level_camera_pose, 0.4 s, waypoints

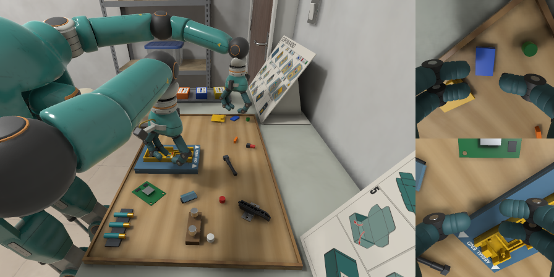R -106 356 459, -4 100 2, -83 -4 55, 26, tips 0 -22 129, 12 21 130, -12 21 130. L 102 384 804, 0 100 0, 74 0 -67, 26, tips 0 22 130, 12 -21 130, -12 -21 130. Base. Camera 430, -1 54 84, 100 2 0
R473589365496600502417496555026t500500500i500500500m500500500 L525596451500600500574500433026t500500500i500500500m500500500 B500500500

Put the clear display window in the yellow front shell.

R487594346500600501454500589026
